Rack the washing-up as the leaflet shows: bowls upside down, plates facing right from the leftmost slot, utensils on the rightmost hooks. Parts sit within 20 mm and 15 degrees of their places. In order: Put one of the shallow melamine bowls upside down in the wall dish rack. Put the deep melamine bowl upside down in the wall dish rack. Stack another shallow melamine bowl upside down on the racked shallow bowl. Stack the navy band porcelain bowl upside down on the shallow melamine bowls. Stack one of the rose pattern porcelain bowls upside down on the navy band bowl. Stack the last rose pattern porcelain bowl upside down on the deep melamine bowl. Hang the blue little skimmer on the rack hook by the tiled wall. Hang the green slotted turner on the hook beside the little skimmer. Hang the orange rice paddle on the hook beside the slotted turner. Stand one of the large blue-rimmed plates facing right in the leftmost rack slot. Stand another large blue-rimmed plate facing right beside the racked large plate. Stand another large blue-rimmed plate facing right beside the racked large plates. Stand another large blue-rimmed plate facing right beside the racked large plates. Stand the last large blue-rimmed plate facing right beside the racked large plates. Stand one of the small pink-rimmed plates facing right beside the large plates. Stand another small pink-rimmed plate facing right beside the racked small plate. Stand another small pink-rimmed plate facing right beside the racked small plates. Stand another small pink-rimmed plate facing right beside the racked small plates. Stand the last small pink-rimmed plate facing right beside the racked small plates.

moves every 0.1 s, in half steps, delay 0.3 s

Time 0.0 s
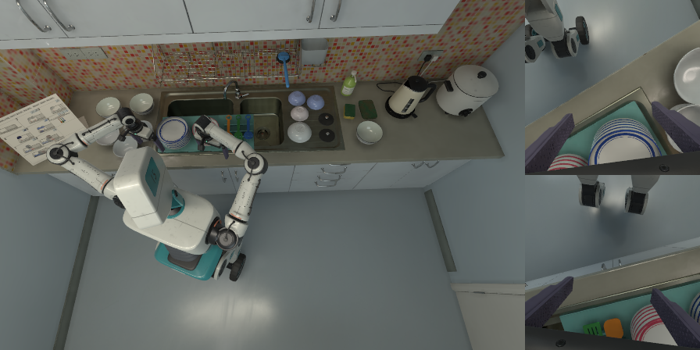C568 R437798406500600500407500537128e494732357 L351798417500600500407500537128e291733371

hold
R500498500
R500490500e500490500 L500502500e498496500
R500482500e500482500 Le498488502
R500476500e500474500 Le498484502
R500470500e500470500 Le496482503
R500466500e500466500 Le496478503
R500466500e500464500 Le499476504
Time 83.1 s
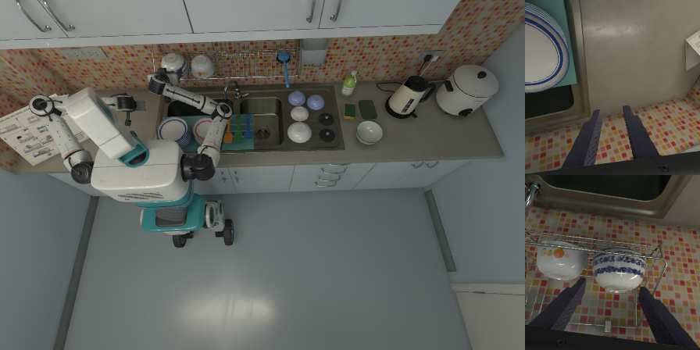C568 R386747496491554584400492494087e451751435 L328777465467579551406474480036e278710414

R595538461495498527500
R593538462495498527500
R593538462495498527500
R591534462496498525500
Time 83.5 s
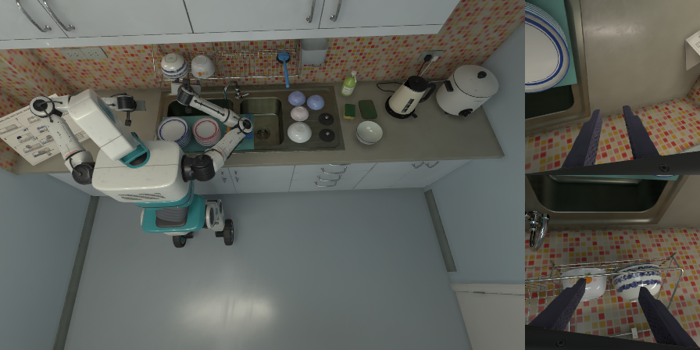C568 R406755487478553582404472493087e475764423 L328777465467579551406474480036e278711414

R570526470497498519500
R547518480498500514500e559470405
R540516485498500513500e548456415
R540516483498500511500e537462421
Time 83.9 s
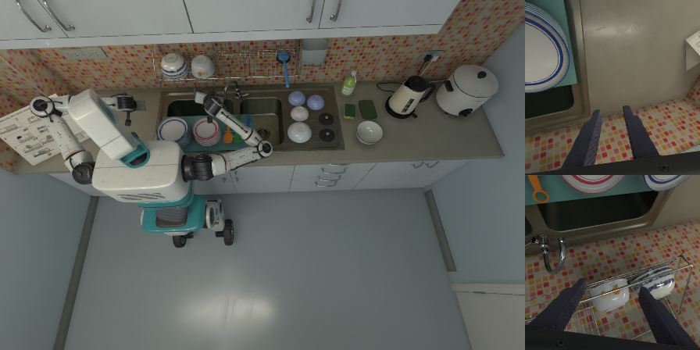C568 R427762479466550580412453492087e499772396 L329777465467579551406474480036e278711414

R540514483498498511500e520488430
R540514483498498511500e500532441
R544518482498500513500e483564448
R546518482498500513500e477566451
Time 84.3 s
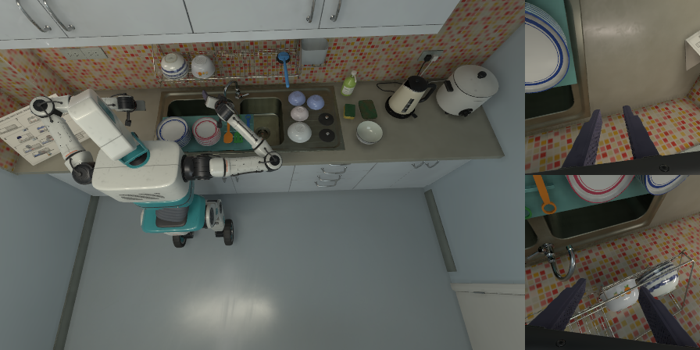C568 R435766475461548579417445492087e510765376 L328777465467579551406474480036e278711414

R540516485498500511500
R529512489497500507500
R515508495498502502500
hold
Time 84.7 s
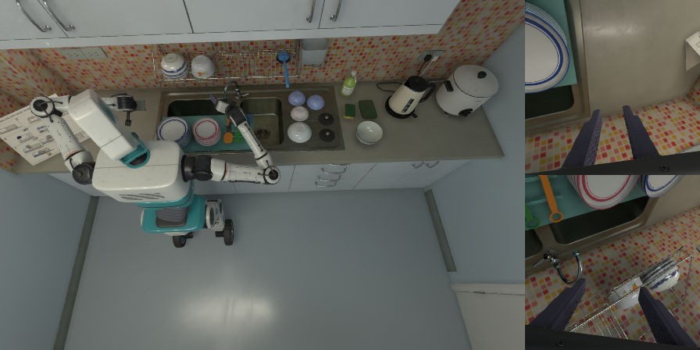C568 R445769471456544578423437492087e508775364 L329777465467579551406474480036e278711414

hold
R500500500500500500500
hold
hold
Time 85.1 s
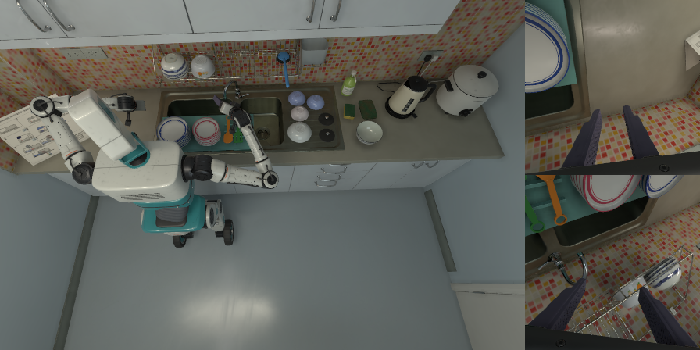C568 R448770470455544578424435493087e506780360 L328777465467579551406474479036e278711414

B499500497
B498500491
B496500484
B495500477
L502500500 B494500471
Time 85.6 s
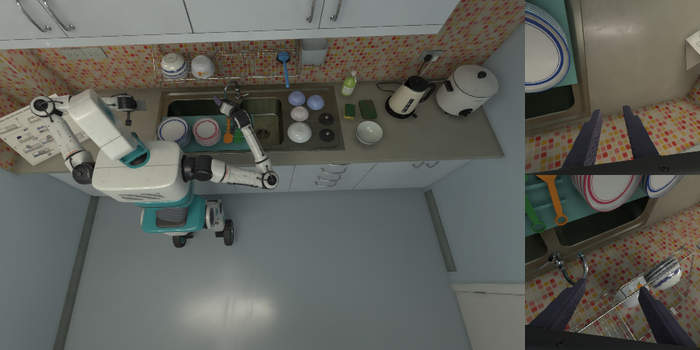C568 R448770469456544578424435493087e506780359 L329777465468579552405474480036e278711414

R502500500 B492500465
B491500460
L502498500 B490501454
B489501448
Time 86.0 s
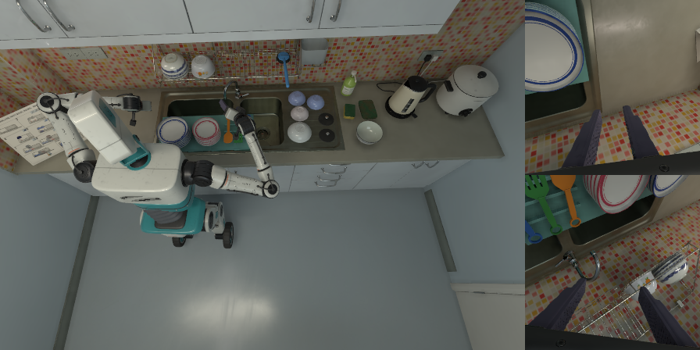C568 R458770461462544581424435499087e507780349 L339777466472579554404474488036e284711419

R500500498 B487501443
R502500498 B486500439
L500500500502502500500 B486501435
L500500500 B485501431
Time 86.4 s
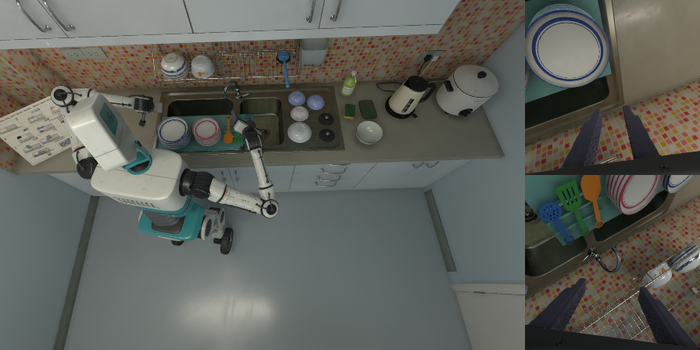C568 R475770443475544586425435511087e506780326 L358777466480579557403474502036e295711427

L500500500500500500500 B484501428
B484501425
B483501422
R500500500 B482501420
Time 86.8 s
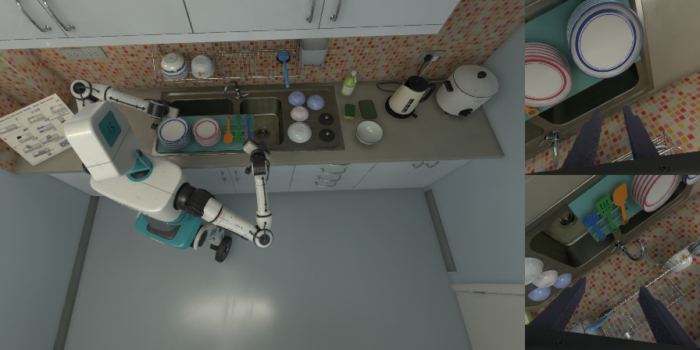C568 R493770414493544590428435526087e499780294 L383777461493579561406474522036e313711435

B482502419
B482502418
B482501417
B482501418
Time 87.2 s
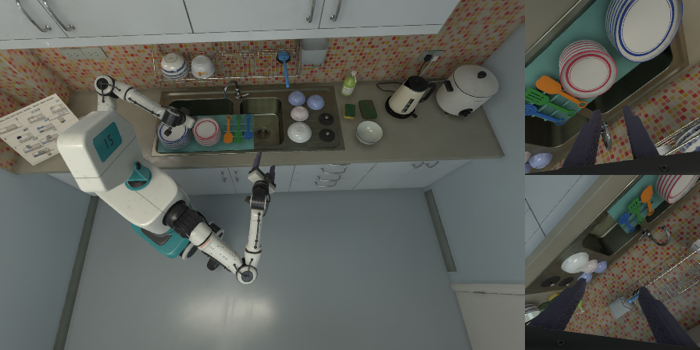C568 R506770376515544589437435543087e483780259 L411777448508579561414474544036e336711441

B483501419
B483502420
B483502421
B483501424
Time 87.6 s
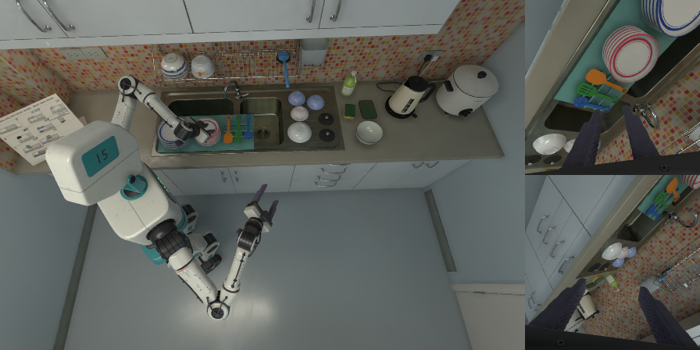C568 R509770335537544582450435557087e457780227 L435777428523579557428474565036e362711440

B484501427
B485501430
B485501433
B486500437
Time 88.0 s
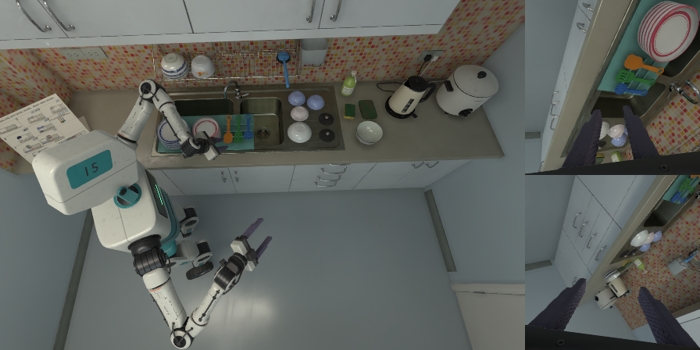C568 R502770296556544571465435568087e425780204 L453777405536579550446474580036e385711434

B487500442
B489501447
R500500502 B490501452
B491500457
